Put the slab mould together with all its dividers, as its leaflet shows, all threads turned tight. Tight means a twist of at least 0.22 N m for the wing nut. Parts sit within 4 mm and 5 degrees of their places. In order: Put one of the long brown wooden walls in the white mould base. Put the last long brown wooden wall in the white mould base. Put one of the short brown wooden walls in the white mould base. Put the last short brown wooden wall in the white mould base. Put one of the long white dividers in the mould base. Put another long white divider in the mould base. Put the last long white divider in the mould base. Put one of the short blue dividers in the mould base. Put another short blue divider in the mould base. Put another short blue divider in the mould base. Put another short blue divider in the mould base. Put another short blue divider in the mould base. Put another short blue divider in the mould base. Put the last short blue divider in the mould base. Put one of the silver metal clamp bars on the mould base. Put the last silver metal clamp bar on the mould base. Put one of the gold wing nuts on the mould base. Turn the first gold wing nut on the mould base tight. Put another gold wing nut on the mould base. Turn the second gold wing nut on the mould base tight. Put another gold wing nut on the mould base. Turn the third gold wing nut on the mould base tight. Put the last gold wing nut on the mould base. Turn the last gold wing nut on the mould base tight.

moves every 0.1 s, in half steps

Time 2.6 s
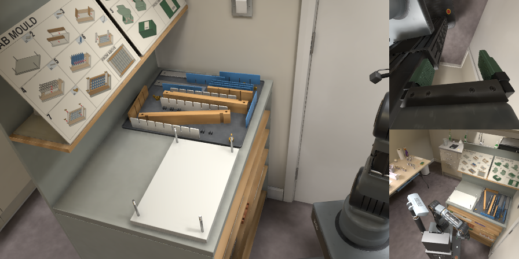C542 R639685459500600499496501600094e594630387

hold
B498500496
B492500487
B483500473
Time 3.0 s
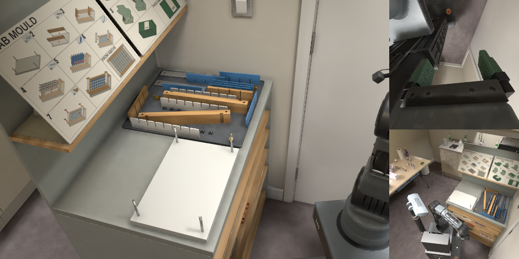C542 R642685459500600499499501600094e595630388

B475501459
B468502447
B463502440
R502500498 B459502435
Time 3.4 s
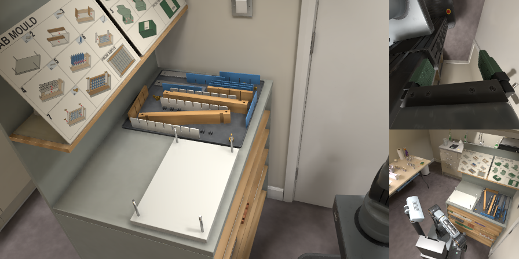C542 R663685454500600499513501599094e607630391

B456503429
B454503425
B454503427
B456503430
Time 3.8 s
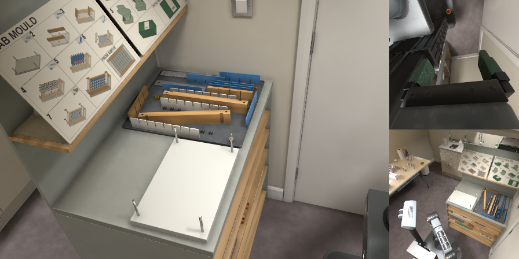C542 R697685439500600499537501593094e624630392

B460503436
B464502443
B470502453
B478501465
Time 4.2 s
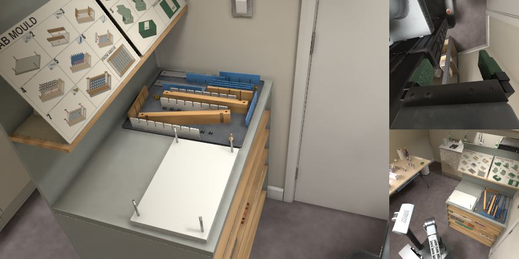C542 R717685424499600499552501585094e638630390

B485501477
B493501490
R498500502 B503501492
R497500504 B516500483
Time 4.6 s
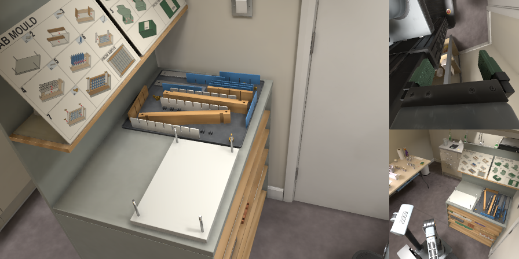C542 R720685422499600499555501584094e641630390

B528500465
B538499449
R498500500 B546498438
B553497431
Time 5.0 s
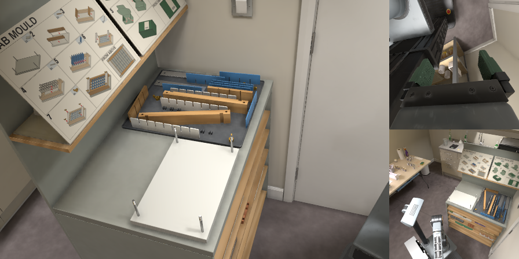C542 R710685425499600499567501574094e629630402

R500500500 B558496426
B559496424
B557496427
B553496434
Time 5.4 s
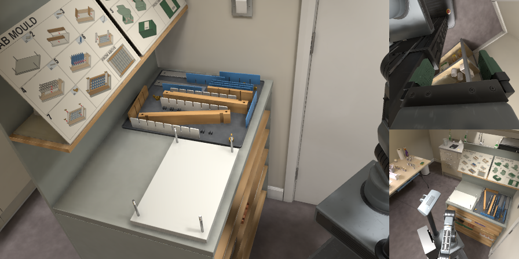C542 R697685431499600499582501558094e614630427

B546497443
B538498454
B528498468
B515499482
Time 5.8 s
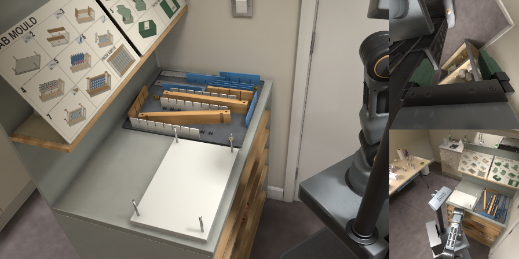C542 R691685436499600499588501547094e606630445

R502500500 B506499498
B505499512
B510499525
B516500537
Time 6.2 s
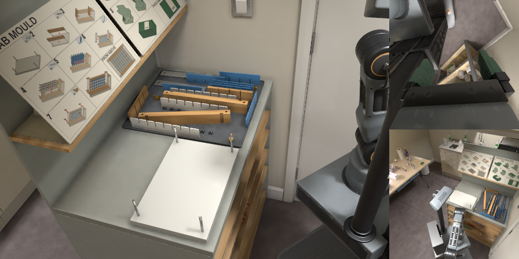C542 R689685440499600500587501549094e605630447

B521500548
B526500557
B530501565
B533502574
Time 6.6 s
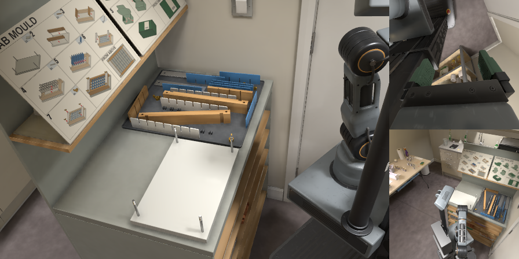C542 R681685459499600499578501562094e597630453

B535502579
R498498502 B536502578
B536502578
B535502578
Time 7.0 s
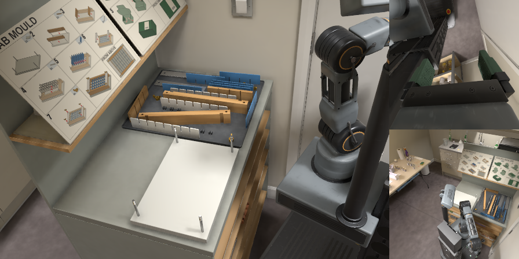C542 R662685486500600499560501580094e584630458

B533502574
B530502567
B526502558
B522502547
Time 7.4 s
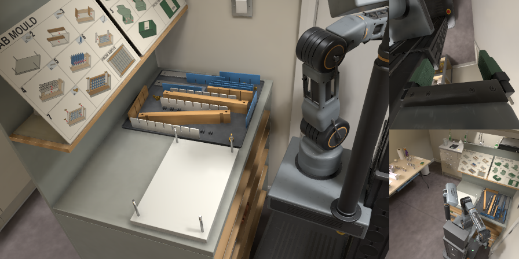C542 R644685502500600499543501590094e572630459

B516501534
B511501521
B505501510
R502500498
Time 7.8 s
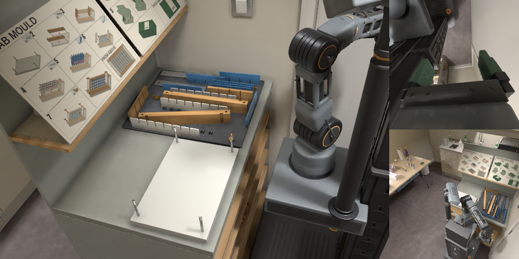C542 R638685506500600499538501593094e568630459

hold
R500500500
hold
hold
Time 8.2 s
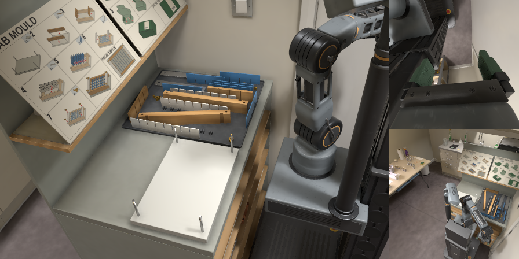C542 R639685506500600499538501592094e568630459

R474508515500500500460 B500500500
R443518531500500500460
R422524540500498500460
R413526547
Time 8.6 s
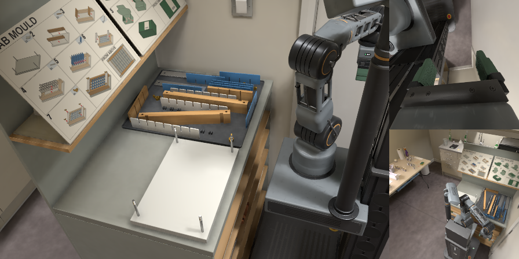C542 R625689513500600499537501593080e566631454

R406528550502500500460
R406530550502500502460
R404530550
R406528550
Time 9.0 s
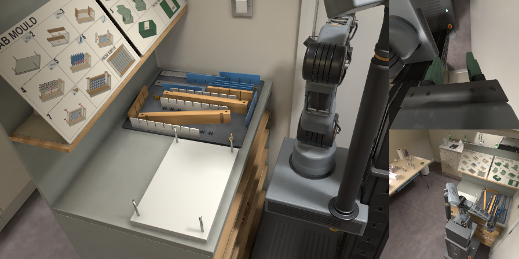C542 R605696524500600499537501593044e571632447

R405528548500498500500
R403530545
R402530541
R400528539
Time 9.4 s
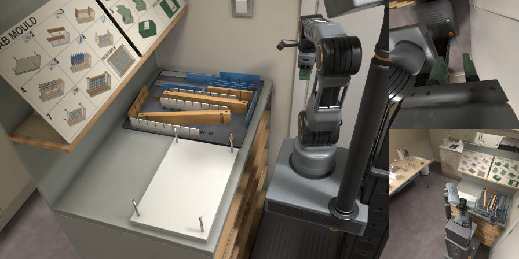C542 R583702533501600499536501593036e580630450

R398528537
R396528534502498502500
R397528532
R397526528
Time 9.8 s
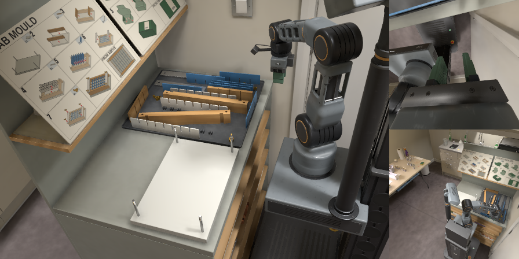C542 R561708540501600499535500594036e583628462

R394526526
R392528524
R394528520500498502500
R395526518
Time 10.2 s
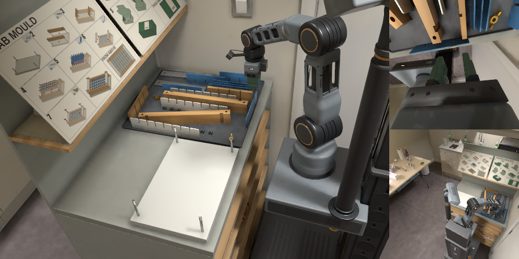C542 R538714545501600499535500594036e577629476

R391526517
R391526515
R391526515
R391526515
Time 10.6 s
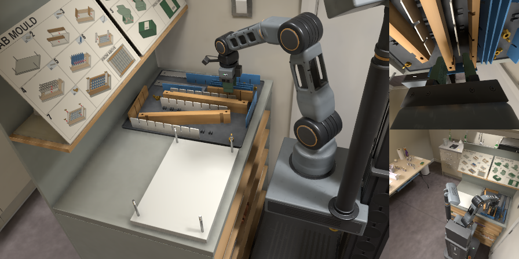C542 R514720548501600500534500594036e565632488

R391526515500498502500
R395526514
R410522512
R432518509
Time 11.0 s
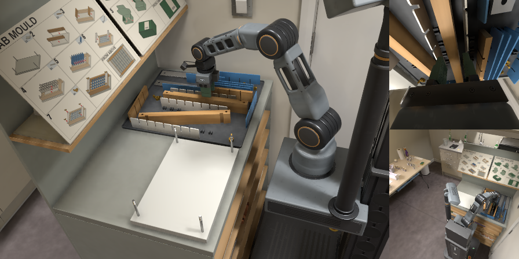C542 R493725551501600499534500594036e551640497

R463510505
R488502502
hold
hold
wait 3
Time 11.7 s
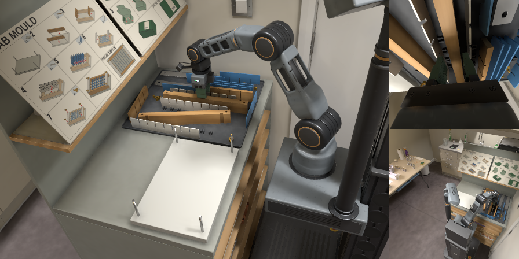C542 R490726551501600500534500594036e548642498

R501506504
R501514506
R499530504
R500542500
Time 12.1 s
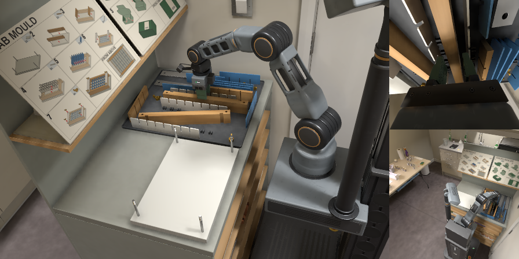C542 R490729552501600500534500594036e547643500

R500538500
R500524500
R500510500
hold
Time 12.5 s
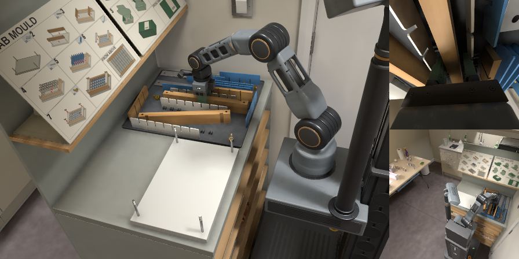C542 R490735552501600500534500594036e546645501

R500500500
R500500500500500500464
hold
hold
hold
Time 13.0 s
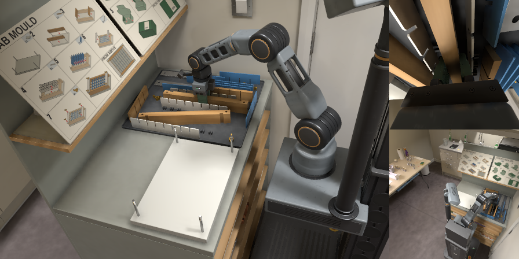C542 R490735552501600500534500594024e545645501

hold
hold
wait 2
R500468500
R500434498
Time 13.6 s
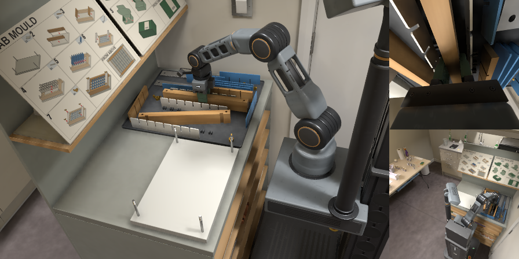C542 R490733552501600499534500594024e546644500

R502408486502494500500
R502402468502488500500
R504418440500476500500
R506440414498466500500
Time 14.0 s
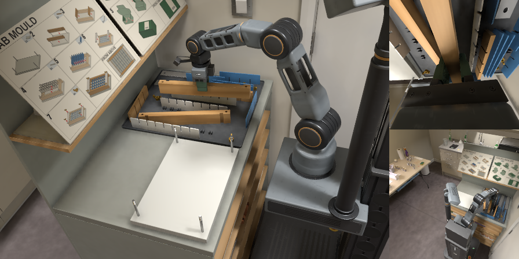C542 R491712542500600500520500598024e553637492

R508464400500460500500
R508478394500458500500
R509484390498458500500
R507488390498456500500
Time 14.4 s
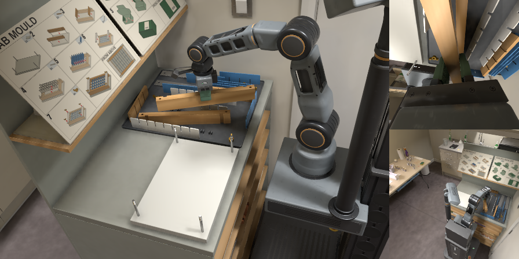C542 R493707519500600500488500599024e562631480

R507490390500456500500
R509488390500456498500
R509488390498458498500
R507488392498458500500
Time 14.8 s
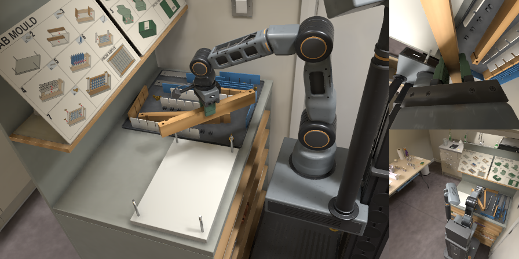C542 R494705494501600501456500590024e571629472

R507488392498456500500
R509488390500456500500
R507488390500456500500
R507488390498456500500
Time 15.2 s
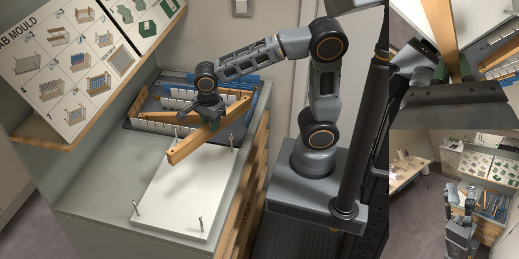C542 R496702471501600502429499570024e577628469

R507490390498456500500
R509492390498456500500
R506504394498458500500
R506518400498460500500
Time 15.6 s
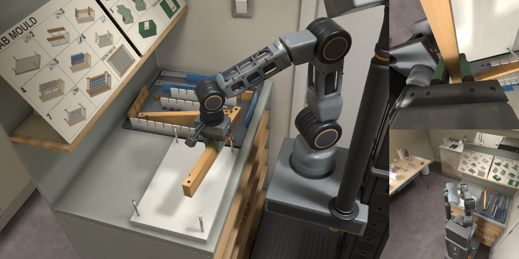C542 R498702447500600501410500544024e577628468

R504536428500472500500
R501546460500484500500
R500532484
hold
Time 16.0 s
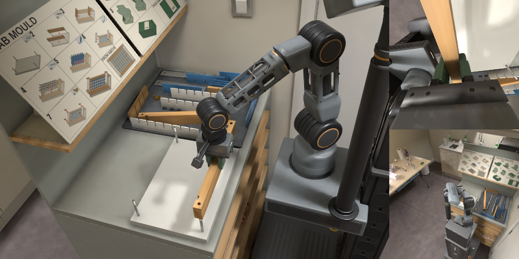C542 R498709439501600501406500534024e573629465

hold
hold
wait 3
R498502500
R496504497
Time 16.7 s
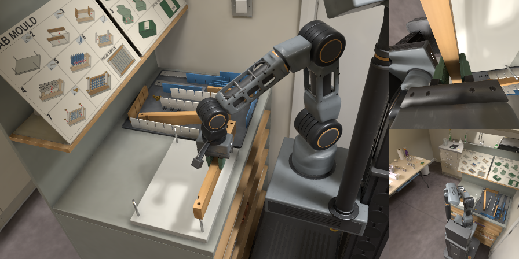C542 R498710439500600501406500534024e573629465

R496508497
R500512498
R500510500
hold
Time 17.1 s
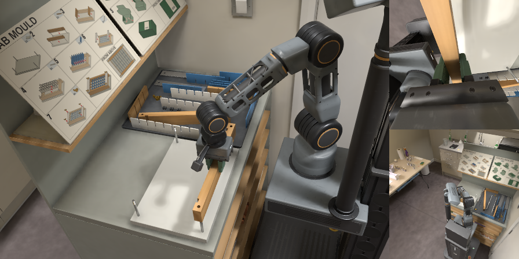C542 R498712438500600501406500534024e571629465

hold
hold
hold
R502506500
R502514500
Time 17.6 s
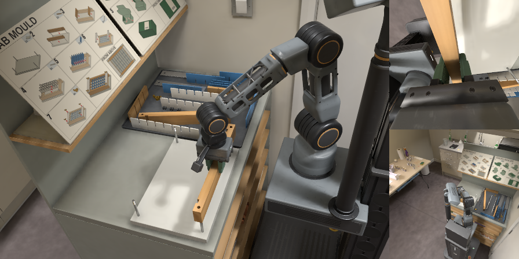C542 R498714439500600501406500534024e571629465

R500518500
R500518500
hold
hold
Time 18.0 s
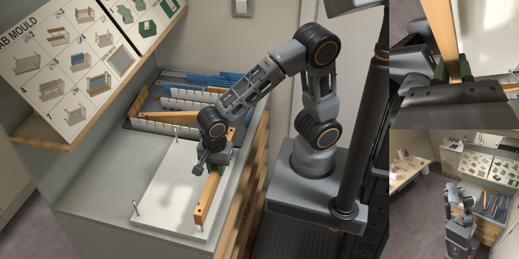C542 R498717438500600501406500534024e570629464

R500498500
hold
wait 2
R500514500
R500530500
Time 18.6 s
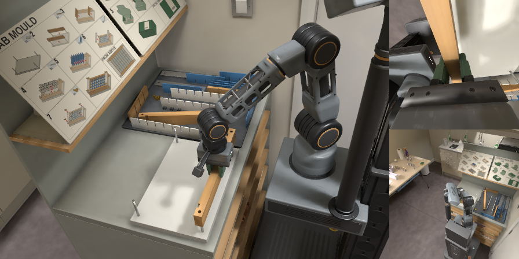C542 R498718438500600501406500534024e569629464

R500536500
R500536500
R500536502
R498534502
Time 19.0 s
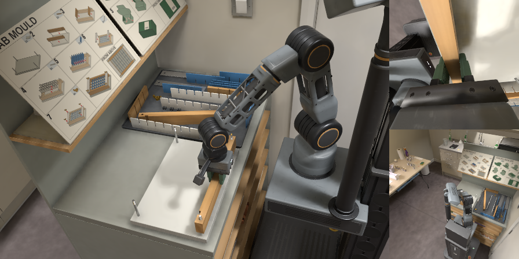C542 R498728439501600501406500533024e565630462

R500526500
R500516500
R500506500
R500504500
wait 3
R500498500
hold
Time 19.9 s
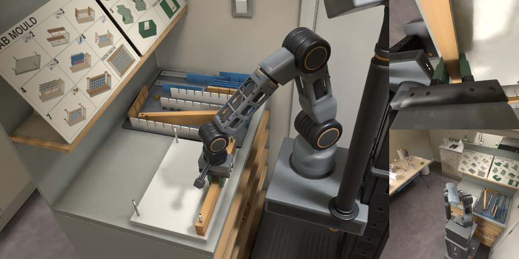C542 R498730438501600501406500534024e563631462

hold
hold
R500500500500500500510
hold
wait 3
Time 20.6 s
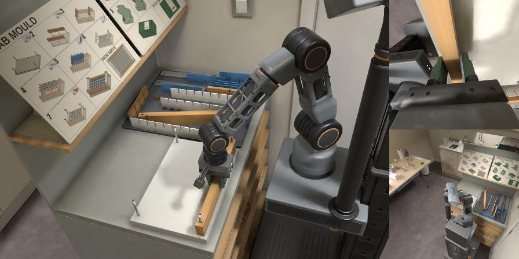C542 R498730438500600501406500534034e563631462

hold
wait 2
R500470500
R499442506500502500500
R492438527500512500500
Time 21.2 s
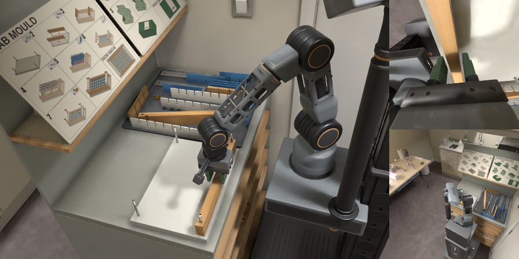C542 R498726438500600501406500534034e566630463

R483450552500522500508
R475472579500532500500
R469490597500540500500
R466498604500544500500
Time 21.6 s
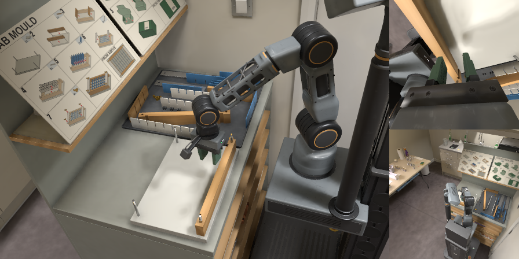C542 R492717455500600501416500555041e568629466

R466500604500544500500
R467500607500544500500
R467502607502544500500
R466500604502544500500
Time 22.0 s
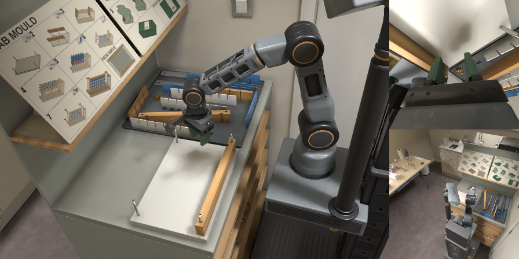C542 R485717478501600500439500580042e562631470

R466500604502544500500
R465500606502544500500
R465500606500544500500
R465502606500544500500
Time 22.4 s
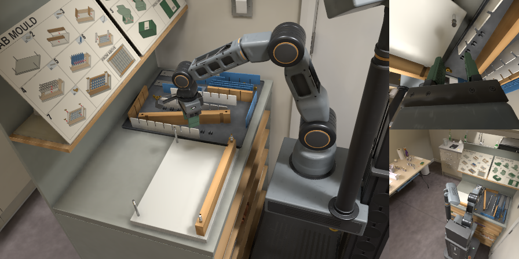C542 R479716498501600500465500594042e553634477

R466504604502544500500
R466516602502544500500
R469532595502540500500
R479546568502528500500
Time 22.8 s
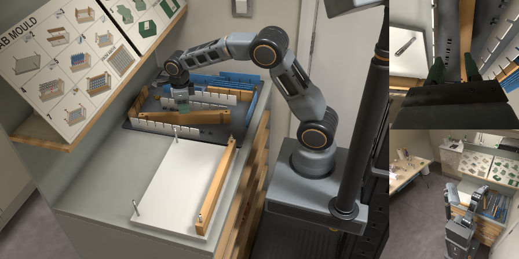C542 R471720524501600500501500600042e542641488

R487550535500514500500
R494534513500506500500
hold
hold
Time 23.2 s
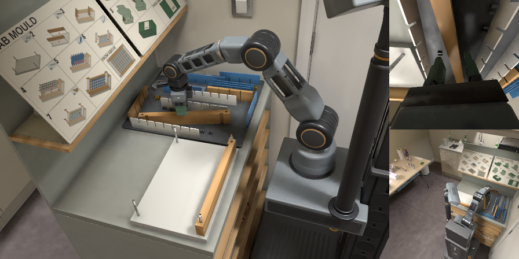C542 R469727529501600500508500600042e538645491

hold
hold
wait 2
R502506500
R502516500
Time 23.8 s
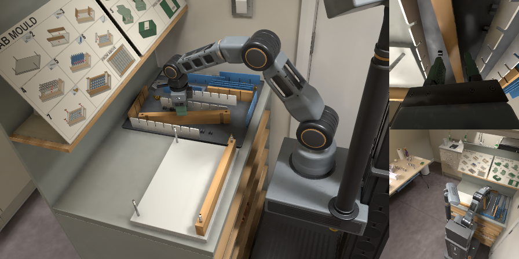C542 R469727528501600500508500600042e538645491

R502534502
R500546502
R500540500
R500526500
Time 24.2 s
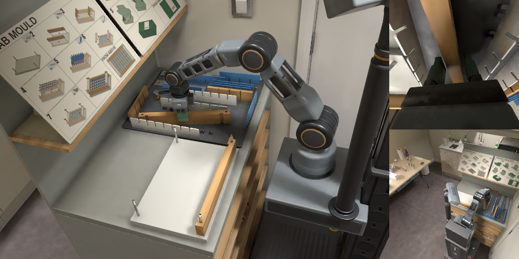C542 R469735529501600500508500600042e536647492

R500510500
hold
R500500500500500500460
R500500500500500500460
R500500500500500500460
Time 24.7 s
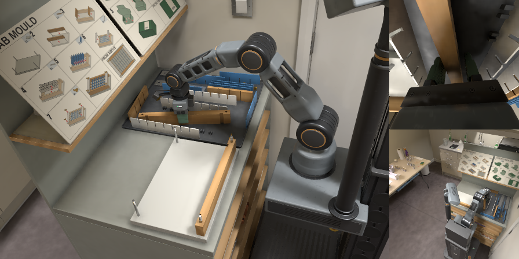C542 R469737529501600500508500600042e536648493

hold
hold
R500500500500500500468
hold
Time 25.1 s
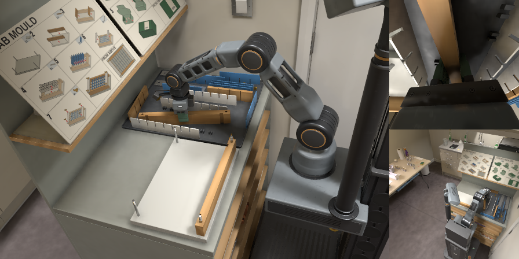C542 R469737528501600500508500600024e536648493

hold
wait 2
R500468500
R500434498
R497406492500496502500
